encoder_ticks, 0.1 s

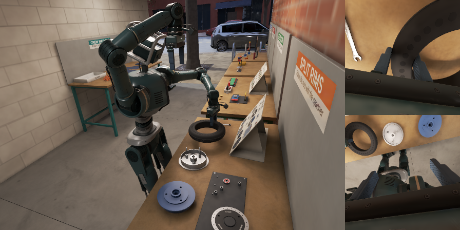R joints 166 33 -118 89 -30 112 -129, 303 -180 581, 0 0 -100, 0 -100 0, 110. L joints 83 56 -102 117 -103 78 -132, 388 233 93, 1 3 -100, -26 -96 -3, 43. Torso joints 487. Base. Camera 630 -1032 749, -36 83 -41, 93 37 -8
3937,2428,701,3055,1705,3323,581,110,2994,2689,891,3385,877,2933,546,43,487,0,0,2048

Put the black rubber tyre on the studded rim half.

3938,2430,701,3058,1705,3322,582,110,3024,2628,933,3405,933,2974,612,33,487,0,0,2048
